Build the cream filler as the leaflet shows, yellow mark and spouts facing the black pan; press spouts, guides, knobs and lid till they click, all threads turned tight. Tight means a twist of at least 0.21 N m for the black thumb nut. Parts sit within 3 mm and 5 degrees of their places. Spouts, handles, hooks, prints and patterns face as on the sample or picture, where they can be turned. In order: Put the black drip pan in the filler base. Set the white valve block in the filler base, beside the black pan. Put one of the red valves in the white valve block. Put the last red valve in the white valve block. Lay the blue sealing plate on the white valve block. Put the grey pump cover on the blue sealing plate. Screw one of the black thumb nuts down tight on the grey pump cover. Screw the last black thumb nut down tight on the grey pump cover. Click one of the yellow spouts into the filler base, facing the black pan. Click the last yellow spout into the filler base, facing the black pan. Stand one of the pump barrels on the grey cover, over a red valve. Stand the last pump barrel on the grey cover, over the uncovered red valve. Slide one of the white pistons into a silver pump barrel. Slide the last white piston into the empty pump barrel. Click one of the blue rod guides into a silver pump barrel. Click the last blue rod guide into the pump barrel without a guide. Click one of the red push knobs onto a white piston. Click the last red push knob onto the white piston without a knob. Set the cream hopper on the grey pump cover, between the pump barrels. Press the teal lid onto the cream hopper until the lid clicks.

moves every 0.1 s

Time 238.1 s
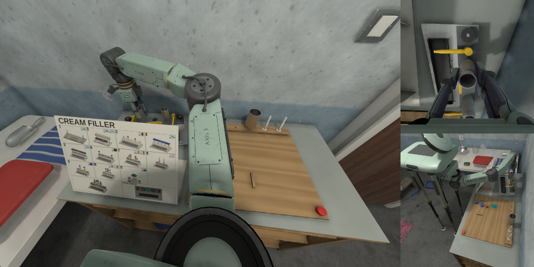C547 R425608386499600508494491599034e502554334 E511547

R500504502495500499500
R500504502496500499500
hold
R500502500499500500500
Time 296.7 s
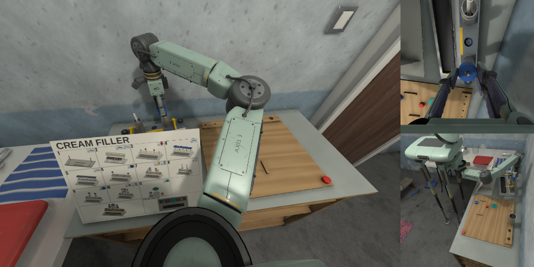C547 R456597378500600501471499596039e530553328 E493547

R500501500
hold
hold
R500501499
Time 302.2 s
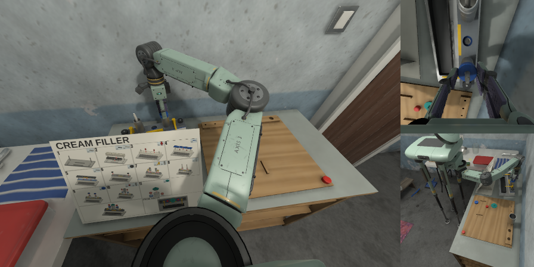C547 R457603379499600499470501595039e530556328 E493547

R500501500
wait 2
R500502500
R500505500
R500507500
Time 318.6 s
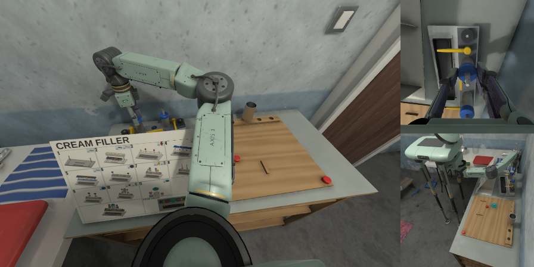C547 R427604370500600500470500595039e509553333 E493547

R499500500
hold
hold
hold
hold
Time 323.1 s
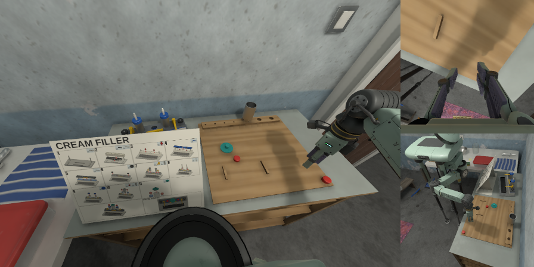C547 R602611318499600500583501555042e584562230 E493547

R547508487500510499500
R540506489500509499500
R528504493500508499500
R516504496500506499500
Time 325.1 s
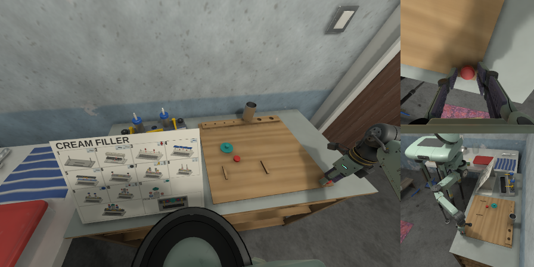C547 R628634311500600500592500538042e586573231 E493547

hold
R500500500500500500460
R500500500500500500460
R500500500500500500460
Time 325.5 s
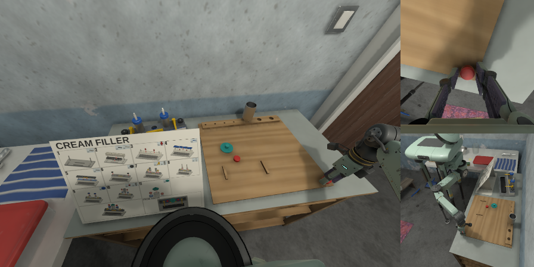C547 R628634311500600500592500538034e586573231 E493547

R500500500500500500463
hold
hold
hold
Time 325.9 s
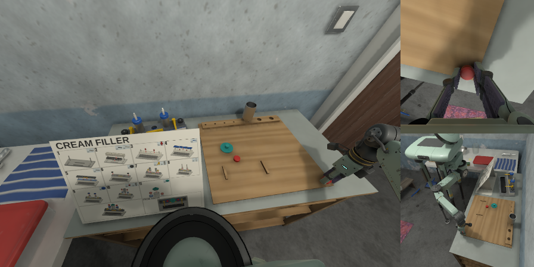C547 R628634311500600500592500538028e586573231 E493547

hold
hold
hold
hold
hold
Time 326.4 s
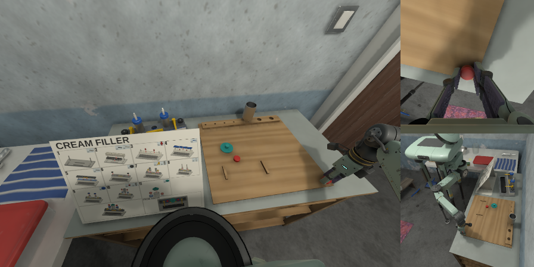C547 R628634311500600500592500538027e586573231 E493547

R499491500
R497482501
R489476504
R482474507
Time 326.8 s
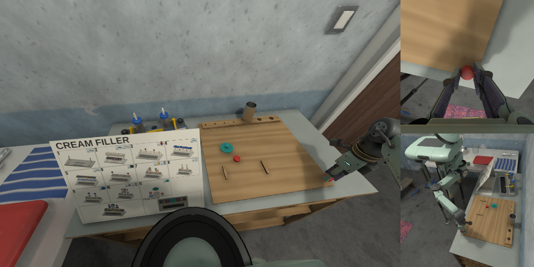C547 R626627312500600500592500538027e586570231 E493547

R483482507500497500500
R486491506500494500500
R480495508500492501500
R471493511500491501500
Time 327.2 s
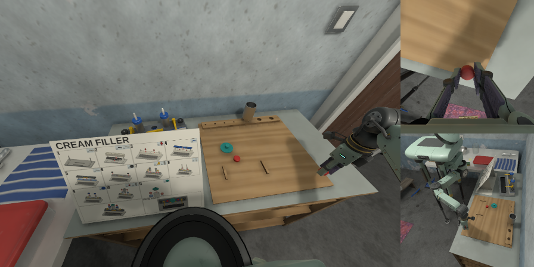C547 R618621315500600500589500545028e585567231 E493547

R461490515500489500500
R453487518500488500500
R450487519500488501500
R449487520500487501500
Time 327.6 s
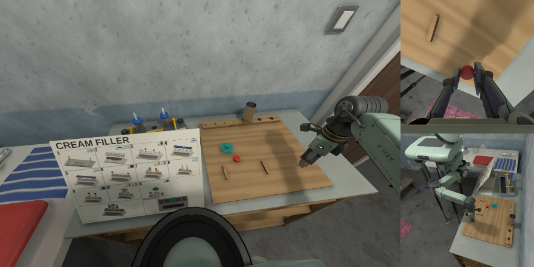C547 R599617322500600500580500560028e585563233 E493547

R450487520500487501500
R449487520500488501500
R451487519500488501500
R450487520500487500500
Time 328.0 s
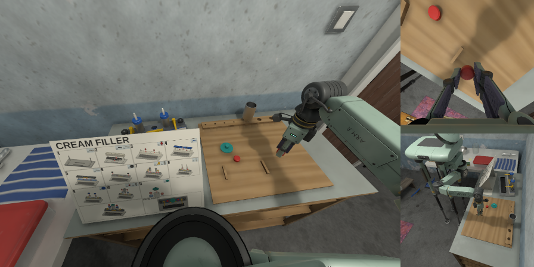C547 R577611331500600500567500574028e585560242 E493547

R450487520500487500500
R451488519500488501500
R450487519500488501500
R450487520500488501500
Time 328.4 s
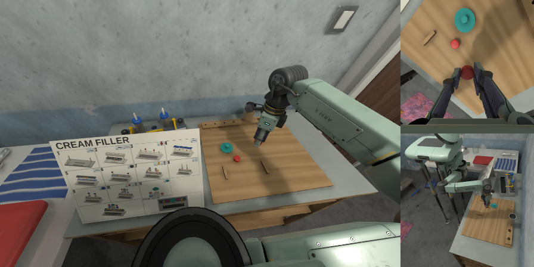C547 R558606339500600500554500584027e584555255 E493547

R450487520500488500500
R451487519500488500500
R451487519501488501500
R451488519501488501500
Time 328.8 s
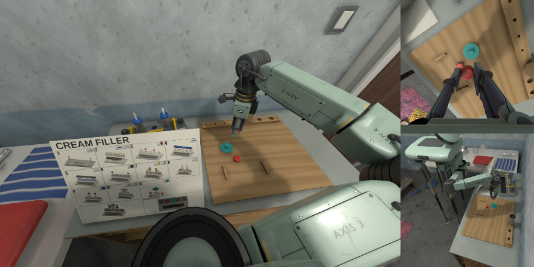C547 R533599348500600500535500594027e579551272 E493547

R451488519500488501500
R450487520500487500500
R450487520500487500500
R450487520500488500500
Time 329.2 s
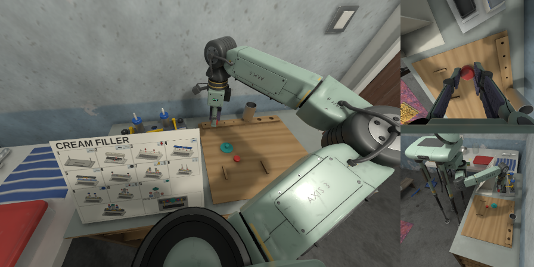C547 R511594357500600499516501599027e570547290 E493547

R450487519501488501500
R451487519501488501500
R451487519501488500500
R450488520500487500500
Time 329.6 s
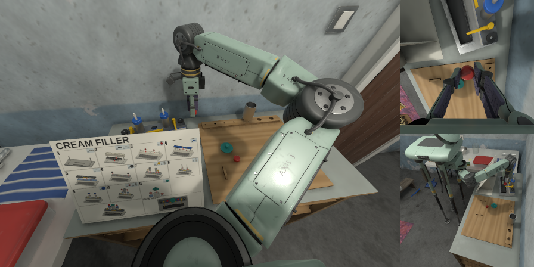C547 R492589365500600499500501600027e555544307 E493547

R451488519500488500500
R451487519501488501500
R455488517501489501500
R462491515501490500500
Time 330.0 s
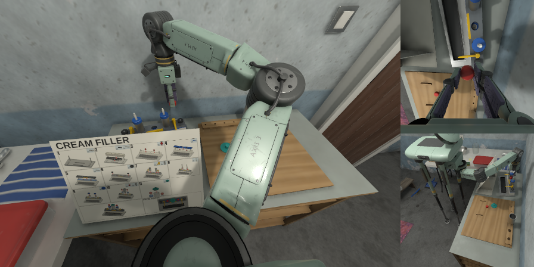C547 R468582374500600499480501598027e537542320 E493547

R475494510501491500500
R485498506501493500500
R487507505
R485514506500499501500
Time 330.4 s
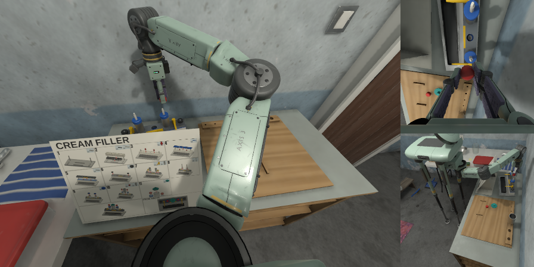C547 R460581377500600500470500596027e528543324 E493547

R490516504
R497513501
hold
R501502500
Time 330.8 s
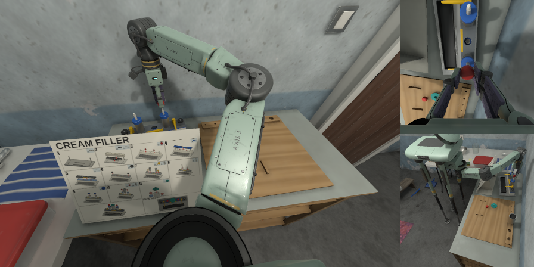C547 R457587378500600500470500595027e528545325 E493547

hold
hold
hold
R500500501
R500502501
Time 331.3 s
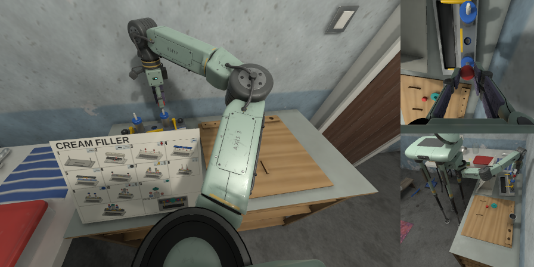C547 R457588379500600500470500595027e528545325 E493547

R500503501500500499500
R500502500
R500503500
R500504500
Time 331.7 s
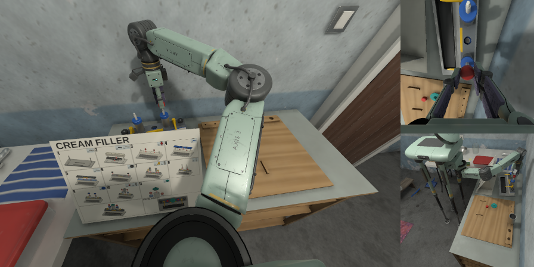C547 R457589379501600500470500595027e527546326 E493547

R500505500
R500505500
R500505500
R500505500
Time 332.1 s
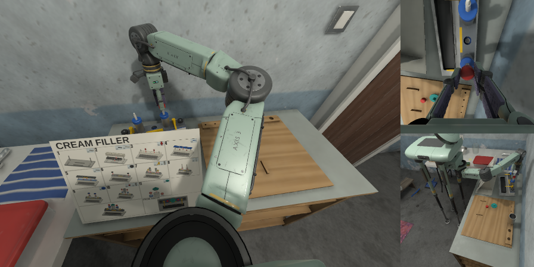C547 R457591379500600500470500595027e528547326 E493547

R500505500
R500505500
R500505500
R500505500
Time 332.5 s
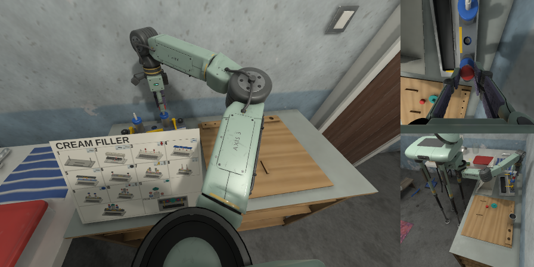C547 R457593379500600500470500595027e528548326 E493547

hold
hold
R500504500
R500506500
R500509500
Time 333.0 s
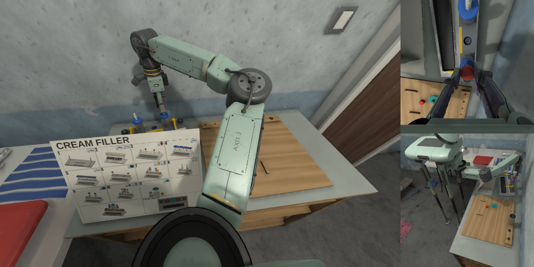C547 R457594379500600500470500595027e528548327 E493547

R500512501
R500514501
R500516501
R501516501
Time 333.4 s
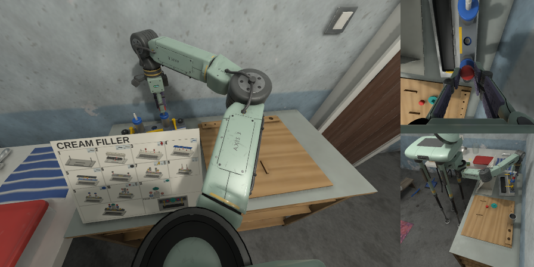C547 R456594379500600501470499595027e528549327 E493547

hold
hold
R500512501
R499508501
R499504501
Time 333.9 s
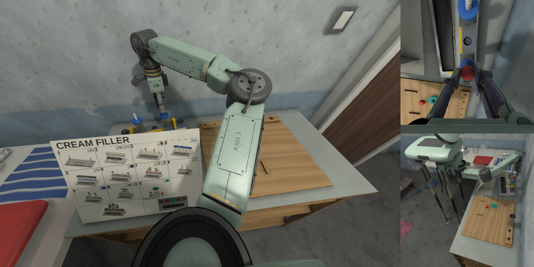C547 R456594379500600501470499595027e528548327 E493547

R499501500499500500510
R500500500
hold
R500499500
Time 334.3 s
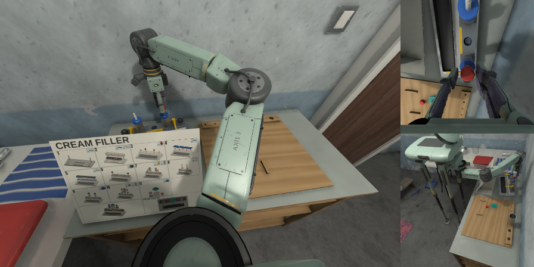C547 R456594379500600499470501595038e528548326 E493547

hold
hold
hold
hold
R500493500
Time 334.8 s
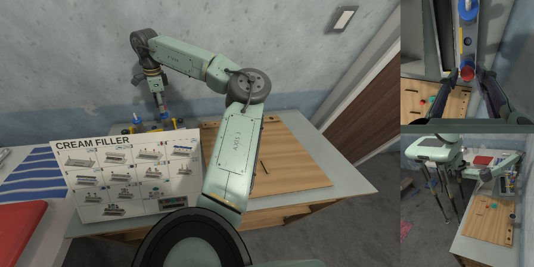C547 R456594379500600500470501595038e528548326 E493547

R501484500
R505476498
R509474495500500500504
R514482493501501500500
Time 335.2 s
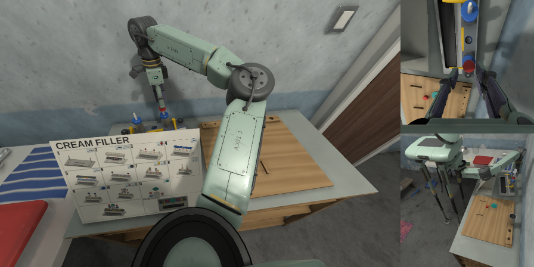C547 R458585378500600500470500595039e528544325 E493547

R516494492500503500500
R515502493500505500500
R515505493500507500500
R523509489500509500500
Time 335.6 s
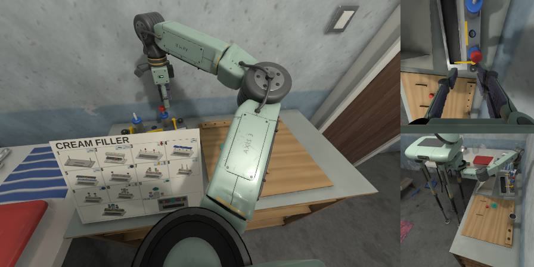C547 R464584375500600501475499597042e535543321 E493547

R534514484499510500500
R541517481499511500500
R543517479500511500500
R545518478500512500500
